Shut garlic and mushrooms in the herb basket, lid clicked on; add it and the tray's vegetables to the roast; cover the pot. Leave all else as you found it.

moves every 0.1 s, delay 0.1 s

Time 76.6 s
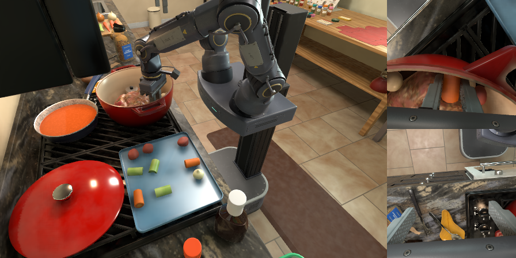C543 R465571531500600500539500408110e540524555 L466628420500600500463500407033e528533389

hold
L501497502
L501485501
L501471501499499500500
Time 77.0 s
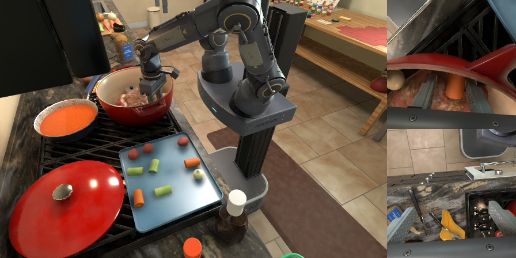C543 R465571531500600500539500408110e540524555 L466626420500600500463500407043e529532389

L500458500499496500500
L500453497500493500500
L499451489500491500500e515494498
L497455479500490500500
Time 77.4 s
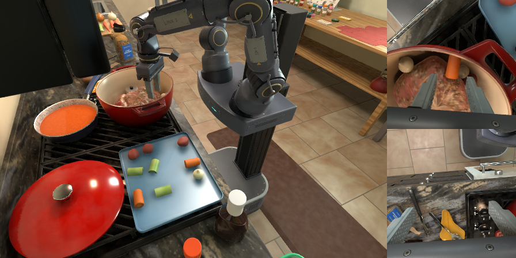C543 R465571531500600500539500408110e540524555 L466608418500600500471500404043e537528390

L495469465500489500500
L493486455500488500500
L493505451500488499500
L492515450500488500500
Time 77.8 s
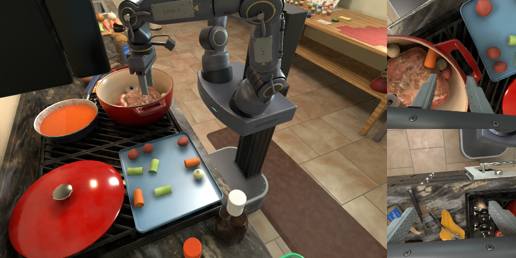C543 R465571531500600500539500408110e540524555 L463600400500600500487500401043e540528387

L493522453499489500500
L493524453499489500500
L493525455499491500500
L493526454500493500500
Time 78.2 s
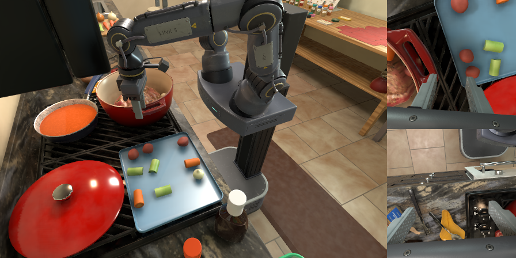C543 R465571531500600500539500408110e540524555 L459610380500600500502500400043e536533382

L493526456500496500500
L494526458
L495527463499500501500
L495527469
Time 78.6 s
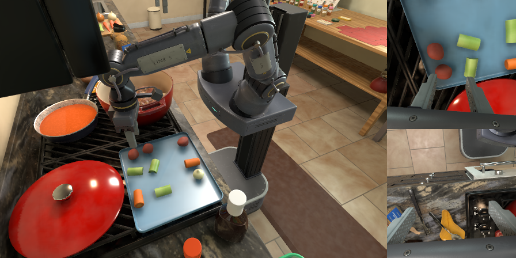C543 R465571531500600500539500408110e540524555 L456621362500600500506500400043e531540376

L497526477
L498523486
L500515494
hold
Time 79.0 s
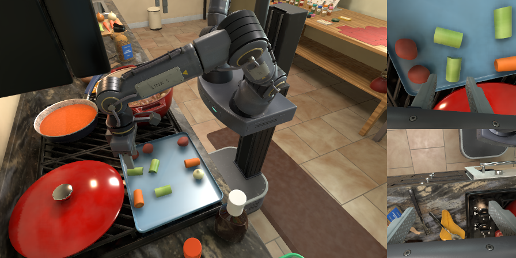C543 R465571531500600500539500408110e540524555 L455631355500600500506500400043e528545372

hold
hold
L501508501500499500500e496509494
L502516500
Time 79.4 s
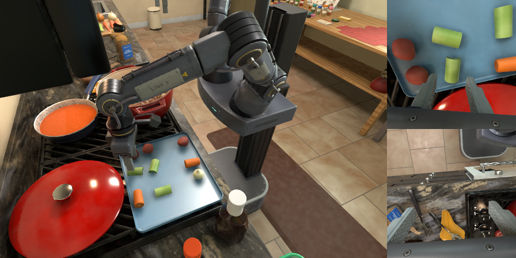C543 R465571531500600500539500408110e540524555 L455632355500600500506500400043e528546372

L502521500
L501519501
L501517502
L501512501
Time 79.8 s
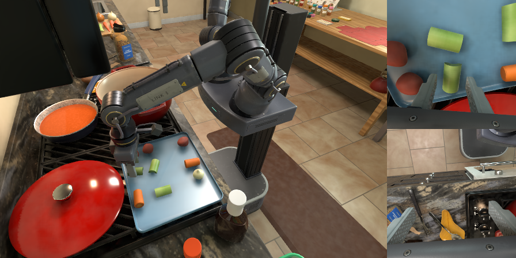C543 R465571531500600500539500408110e540524555 L455640355500600500507500400043e527549370

L501507502
hold
hold
L501499501
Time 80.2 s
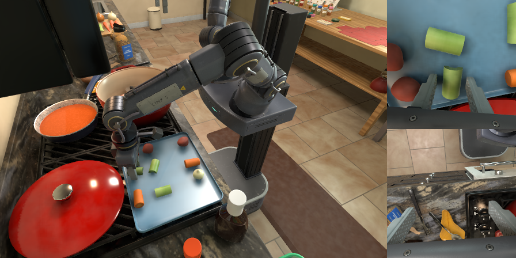C543 R465571531500600500539500408110e540524555 L456642355500600500507500400043e526549370

L501499501500500500480
hold
hold
hold
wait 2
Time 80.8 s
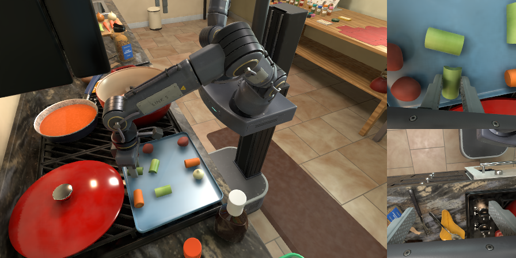C543 R465571531500600500539500408110e540524555 L456642355500600500507500400026e526549370

hold
L501499502499500500497
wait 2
L500500501
L500497501500500500496
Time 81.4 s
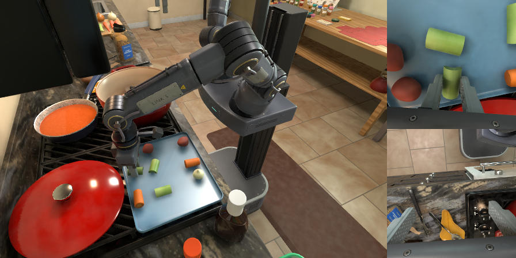C543 R465571531500600500539500408110e540524555 L456642355500600500507500400026e526549370

L501486503
L501472506
L502461512500501500500
L502455519500502500500
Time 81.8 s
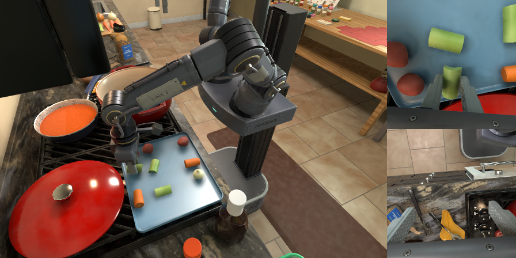C543 R465571531500600500539500408110e540524555 L456634356500600500507500400025e529545372

L503457528500503500500
L504460536500504500500
L505465543500504500500
L505470547500504499500
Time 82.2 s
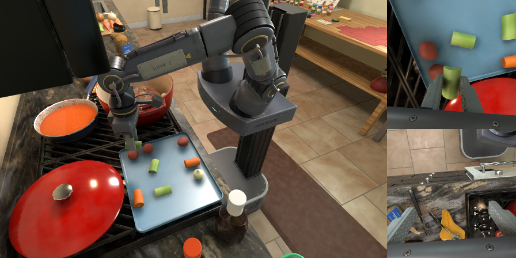C543 R465571531500600500539500408110e540524555 L457617368500600500502500400025e534536379

L505476549500504499500e504491511
L505479550500504500500
L505483552501504500500
L506486553501504500500
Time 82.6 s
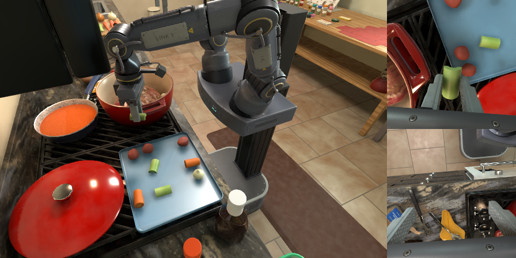C543 R465571531500600500539500408110e540524555 L459607387500600499496499400025e536531384

L506494554500504500500
L505503551500504500500
L504517543500503500500
L504528534500503500500
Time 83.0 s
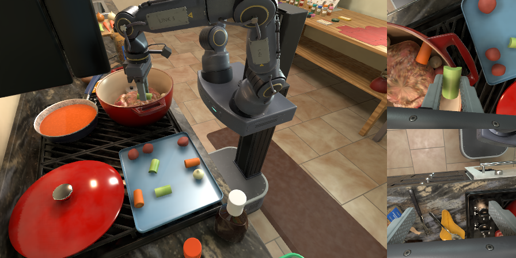C543 R465571531500600500539500408110e540524555 L461606408500600500490500400025e535529390

L503533522
L502532512
L501528506
L501523504
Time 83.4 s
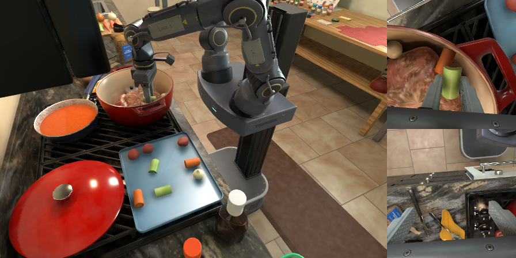C543 R465571531500600500539500408110e540524555 L462619416500600499488499401025e529531390

L500513502
L501505501500501500500
hold
hold
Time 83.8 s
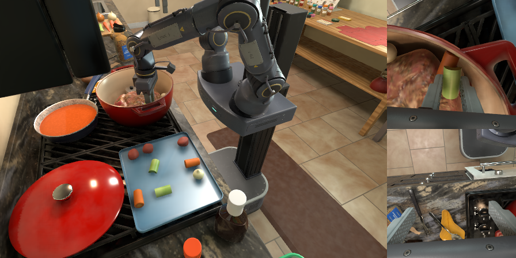C543 R465571531500600500539500408110e540524555 L462624417500600500488500401025e528532390

hold
hold
L500499501500500500518
hold
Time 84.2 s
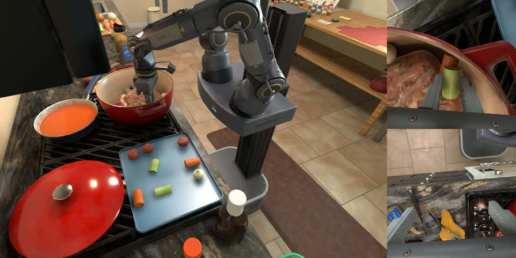C543 R465571531500600500539500408110e540524555 L462624417500600500488500401025e528532390

hold
L501500502
L501498502
L501485501
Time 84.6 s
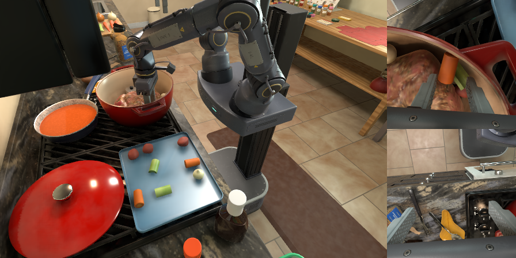C543 R465571531500600500539500408110e540524555 L462624417500600500488500401043e528532390

L501470499500499500500
L502458494500497500500
L504455486500495500500
L507463473500494500500
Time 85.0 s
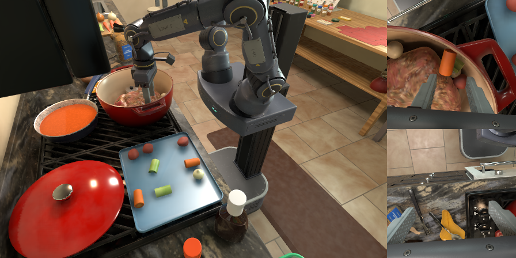C543 R465571531500600500539500408110e540524555 L462611414500600500490500400043e535528391

L510474460500493500500
L512492453500492500500e516501486
L512506449499491500500
L512517451499492499500
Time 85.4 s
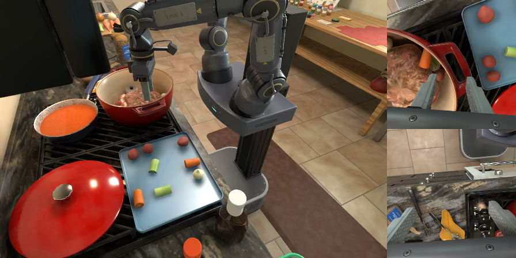C543 R465571531500600500539500408110e540524555 L466603397500600500501500400043e543527386

L512522450499492500500
L512524451500491500500
L512523451500491500500
L512523452500491500500
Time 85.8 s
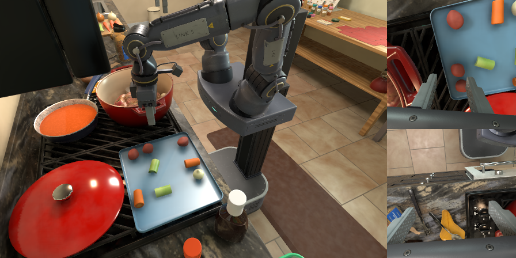C543 R465571531500600500539500408110e540524555 L471612376500600500513500401043e546529382

L512523452499492500500
L511523454499492500500
L511522454499493500500
L511520457500494500500
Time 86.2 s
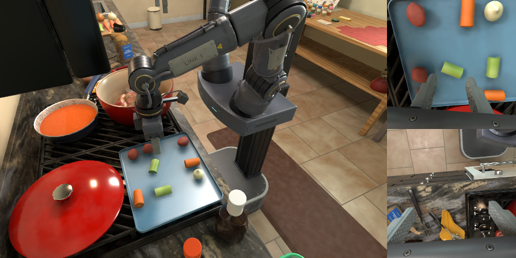C543 R465571531500600500539500408110e540524555 L475622356500600500525500403043e545534376

L509518462500495501500
L508515469499495501500
L507512474499496500500
L504507486
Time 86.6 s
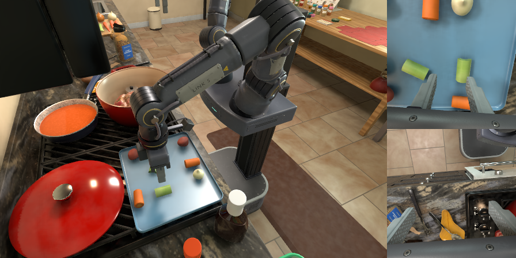C543 R465571531500600500539500408110e540524555 L478629340500600500532500405043e544538371

hold
L500499502
hold
hold
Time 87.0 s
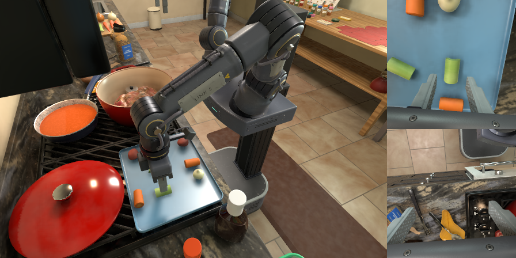C543 R465571531500600500539500408110e540524555 L479631337500600500533500406043e544539370

hold
L501508501
L501517501
L501522501e494513489
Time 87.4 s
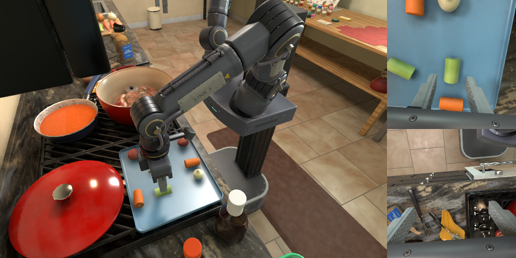C543 R465571531500600500539500408110e540524555 L479633337500600500533500406043e543540369

L501520502
L501517502
L501513501
L501506501
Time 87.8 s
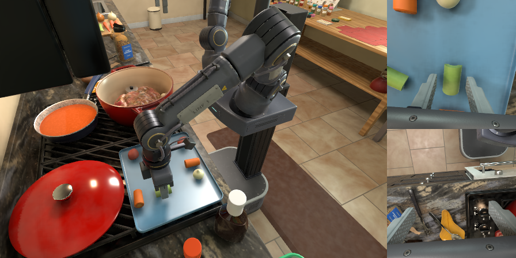C543 R465571531500600500539500408110e540524555 L479641337500600500533500406043e542543367

hold
hold
L501499502500500500479
hold
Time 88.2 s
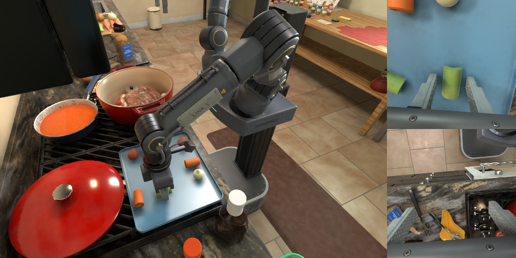C543 R465571531500600500539500408110e540524555 L479642337500600500533500406043e541543367

hold
hold
hold
hold
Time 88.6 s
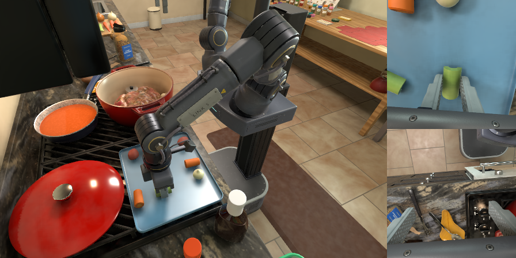C543 R465571531500600500539500408110e540524555 L479642337500600500533500406026e541543367

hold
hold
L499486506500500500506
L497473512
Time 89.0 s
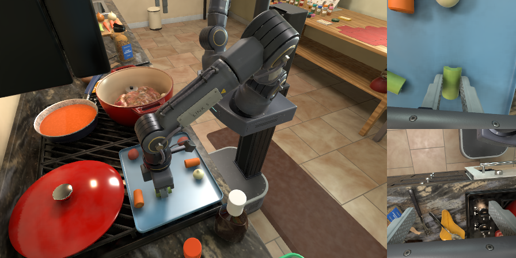C543 R465571531500600500539500408110e540524555 L479642337500600500533500406025e542542367

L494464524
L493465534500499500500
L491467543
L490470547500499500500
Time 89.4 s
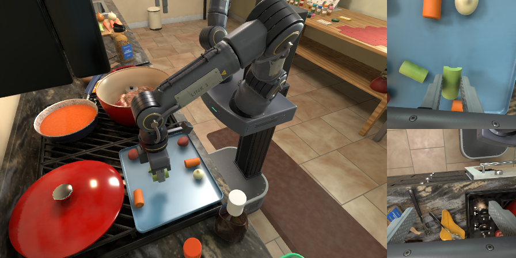C543 R465571531500600500539500408110e540524555 L476628347500600500534500406026e544535374

L488474549500499500500
L488476550
L488477551500499500500
L489477551500498500500
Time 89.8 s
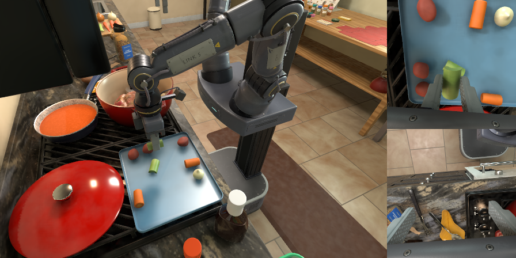C543 R465571531500600500539500408110e540524555 L472617367500600500535500406025e545530382

L488478552
L488479551
L488479550500499500500
L488481552500498500500e487501509
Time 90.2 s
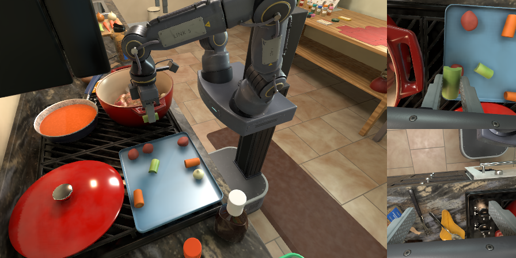C543 R465571531500600500539500408110e540524555 L467608388500600499536499407025e542527388

L488488553
L488498553501499500500
L490512545
L492525537500499500500
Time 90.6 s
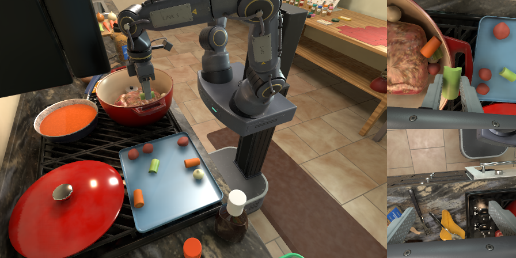C543 R465571531500600500539500408110e540524555 L462605409500600500539500408025e535528392

L495532523
L497533513
L499528506
L501523504
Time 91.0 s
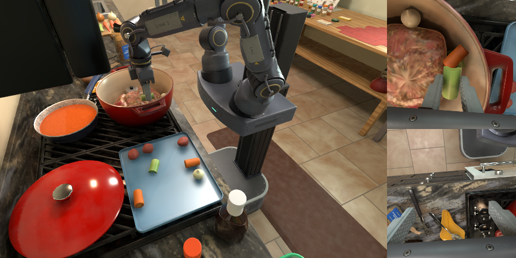C543 R465571531500600500539500408110e540524555 L460618417501600499539499408025e528530394

L501513502
L501505501
hold
hold
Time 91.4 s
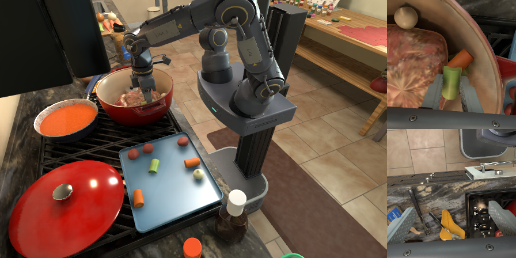C543 R465571531500600500539500408110e540524555 L460623418500600500539500408025e527531394

L500499502500500500527
hold
L501500502
hold
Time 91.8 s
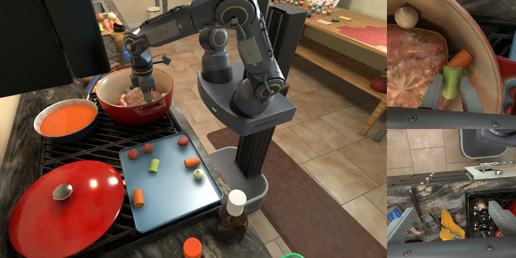C543 R465571531500600500539500408110e540524555 L460622418500600500539500408041e527531394

hold
hold
L501492501
L502479500
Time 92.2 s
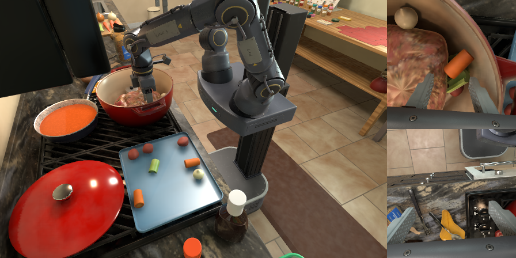C543 R465571531500600500539500408110e540524555 L460622418500600500539500408052e527531394

L505466496
L511460491
L519463483
L528471474500500500500
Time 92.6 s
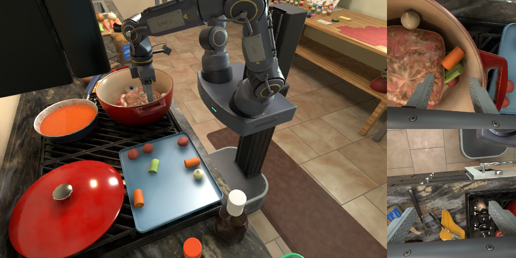C543 R465571531500600500539500408110e540524555 L463608414500600500539500408052e537526393

L534485468
L537496465
L538507465
L536515466
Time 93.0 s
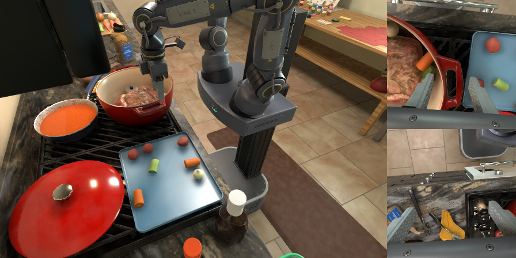C543 R465571531500600500539500408110e540524555 L476603400500600500539500408052e554523391

L534523468
L529530473
L523536479
L515537487
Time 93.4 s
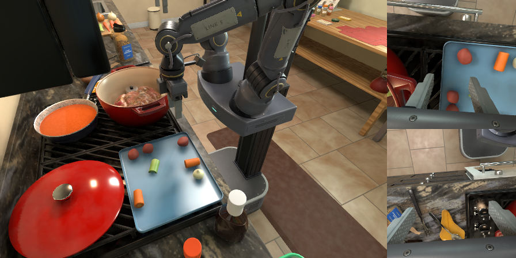C543 R465571531500600500539500408110e540524555 L489614387500600500539500408052e561522391

L510536492
L505532497
L503523499
L501511502
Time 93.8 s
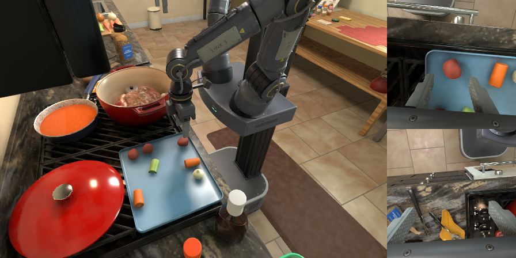C543 R465571531500600500539500408110e540524555 L493628384500600500539500408052e557524388

hold
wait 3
L500499501
hold
hold
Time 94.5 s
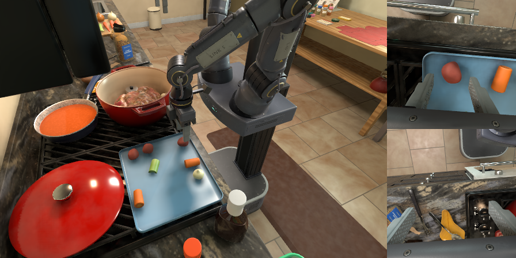C543 R465571531500600500539500408110e540524555 L492630384500600500539500408052e556524387

L500500501
hold
hold
L501508501
L501517501e488507489
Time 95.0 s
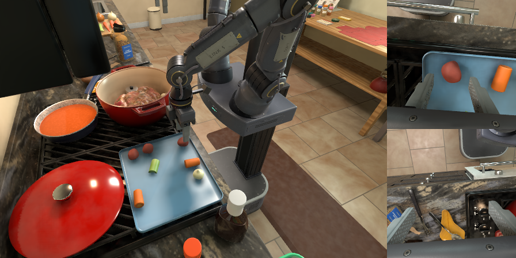C543 R465571531500600500539500408110e540524555 L492631384500600500539500408052e555524387

L500521501
L500520501
L501517502
L501513502
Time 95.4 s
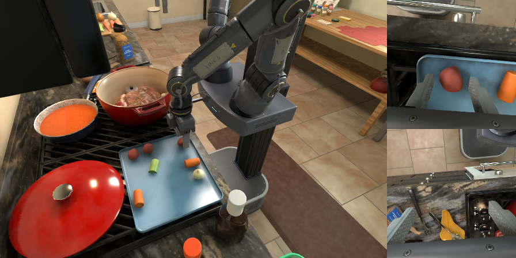C543 R465571531500600500539500408110e540524555 L492639384500600500539500408052e550527384

hold
L501502501
hold
hold
L500499502500500500481
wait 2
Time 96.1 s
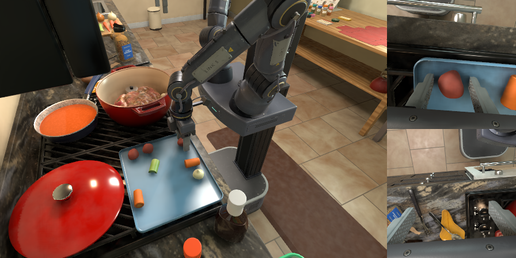C543 R465571531500600500539500408110e540524555 L492641384500600500539500408052e549528383

L501500501
hold
hold
hold
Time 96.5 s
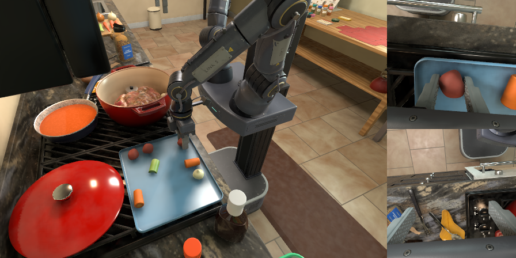C543 R465571531500600500539500408110e540524555 L492641384500600500539500408035e549528383

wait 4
L501501501
hold
hold
L501487502500500500496
L500471504
L497457509
L495453514
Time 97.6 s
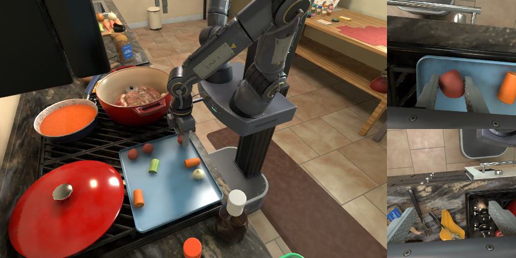C543 R465571531500600500539500408110e540524555 L492634384500600500539500408035e555525386

L492453521
L489457529
L485463537
L482470542
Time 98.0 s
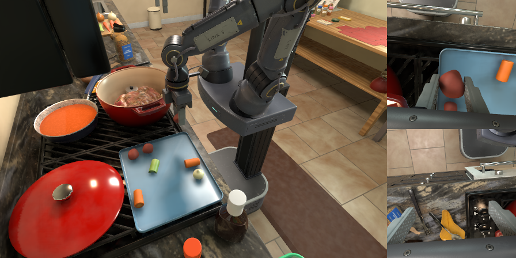C543 R465571531500600500539500408110e540524555 L488615393500600500539500408035e559522391

L481479546
L480485549
L479490552
L479495550
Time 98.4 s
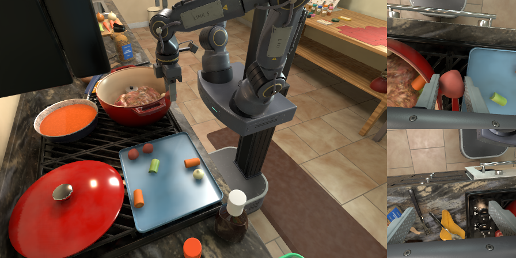C543 R465571531500600500539500408110e540524555 L480606412500600500539500408035e550522394

L479502549
L480508548
L483518543e462511509
L486527535
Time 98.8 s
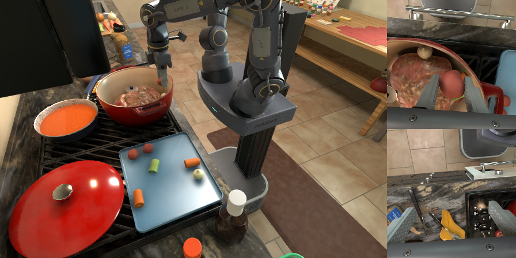C543 R465571531500600500539500408110e540524555 L472608432500600500539500408035e535525398

L491532524
L495531514
L499527507
L500522504
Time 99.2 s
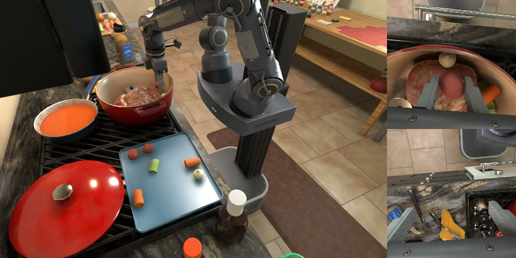C543 R465571531500600500539500408110e540524555 L468621441500600500539500408035e526529401

L500512502
hold
L500500501
hold
